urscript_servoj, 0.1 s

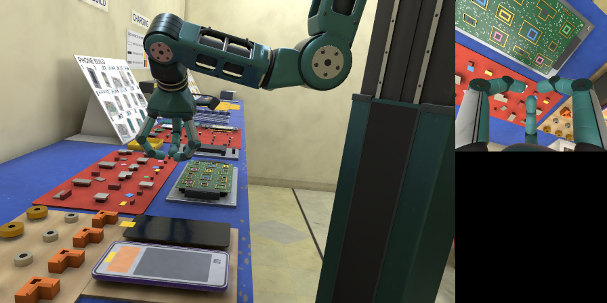R joints 19 1 100 -41 -102 -93, 341 -163 71, 0 0 -100, 41 91 0, 22, tips 0 -19 136, 17 10 136, -17 10 136. Torso joints 813. Base. Camera 474 456 262, -38 -89 -25, -93 37 9
servoj([0.3238, 0.0195, 1.7418, -0.7143, -1.7760, -1.6171])
rq_move(218)
set_thumb([0.000, -0.019, 0.136])
set_index([0.017, 0.010, 0.136])
set_middle([-0.017, 0.010, 0.136])
set_torso([0.813])
set_base([0.000, 0.000, 0.0000])

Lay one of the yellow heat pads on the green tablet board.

servoj([0.2460, 0.0965, 1.5938, -0.6968, -1.7813, -1.5054])
rq_move(217)
set_thumb([0.000, -0.019, 0.137])
set_base([0.000, 0.000, -0.0001])
